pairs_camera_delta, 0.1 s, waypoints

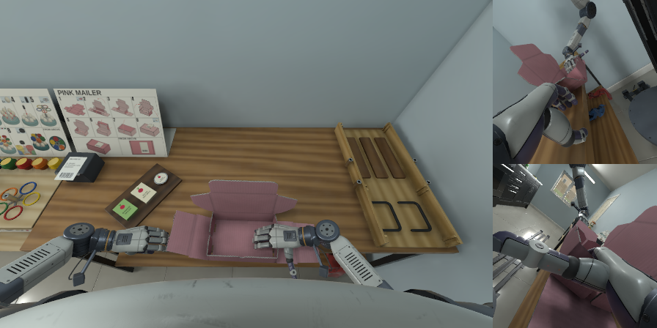R 69 295 708, -48 49 73, -88 -30 -38, 69, tips 122 1 31, 21 84 125, 4 85 125, -12 85 122, -29 92 108. L -301 291 675, 43 49 76, -90 31 31, 52, tips 16 -16 124, 21 -81 125, 4 -84 125, -12 -84 122, -27 -85 110. Base. Head 0 54. Camera 1525, 0 -58 -81

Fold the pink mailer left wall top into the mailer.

R: position x=+0 y=+5 z=+5 rotation rx=-0.9 ry=+0.8 rz=-0.6 grip=-3 thumb thumb_x=+0 thumb_y=+0 thumb_z=+0 index index_x=+0 index_y=+0 index_z=+0 middle middle_x=-1 middle_y=-9 middle_z=-2 ring ring_x=+0 ring_y=+0 ring_z=+0 little little_x=+0 little_y=+1 little_z=+0 | L: position x=-9 y=-6 z=-5 rotation rx=-0.4 ry=-2.9 rz=-1.5 grip=+9 thumb thumb_x=-1 thumb_y=+7 thumb_z=+0 index index_x=+0 index_y=-3 index_z=+0 middle middle_x=+0 middle_y=-1 middle_z=+0 ring ring_x=+0 ring_y=-2 ring_z=+0 little little_x=+0 little_y=-2 little_z=+0 | base forward=+0 left=+0 turn_left=+0.0 | head pan=-0.2 tilt=+0.0
